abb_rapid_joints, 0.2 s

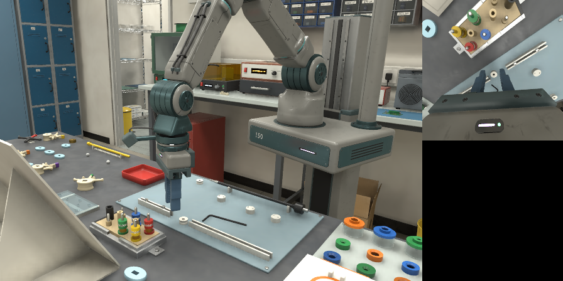R joints -9 48 6 95 -7 37 32, 597 123 58, 1 0 -100, -24 -97 0, 32. Torso joints 544. Camera 922 724 385, -56 -79 -27, -82 57 2
MoveAbsJ [-8.6,47.9,6.1,95.0,-7.4,37.0,32.3], vmax, fine, tool0;
g_MoveTo 31.6;
Set_torso [544.3];

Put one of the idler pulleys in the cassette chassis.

MoveAbsJ [-10.9,47.1,3.6,98.5,-4.7,34.1,40.0], vmax, fine, tool0;
